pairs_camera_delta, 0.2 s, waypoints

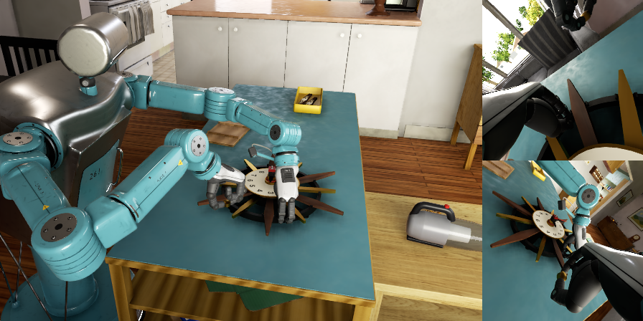R -32 111 969, -1 89 46, 84 -24 49, 4, tips 18 33 106, 18 60 108, 6 45 63. L 109 151 1079, -1 89 46, -12 -46 88, 2, tips 16 -36 124, 22 -53 125, 4 -52 124. Base. Camera 655, 1 -88 -47

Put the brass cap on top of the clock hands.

R: position x=-6 y=-5 z=+11 rotation rx=+0.3 ry=-0.1 rz=-0.4 grip=-4 thumb thumb_x=+0 thumb_y=+3 thumb_z=-2 index index_x=+1 index_y=-6 index_z=-2 middle middle_x=+0 middle_y=+0 middle_z=+0 | L: position x=+2 y=+5 z=-19 rotation rx=-0.2 ry=+0.1 rz=-0.2 grip=-2 thumb thumb_x=+4 thumb_y=-32 thumb_z=-15 index index_x=-2 index_y=+13 index_z=-6 middle middle_x=+1 middle_y=+6 middle_z=-3 | base forward=+0 left=+0 turn_left=+0.0
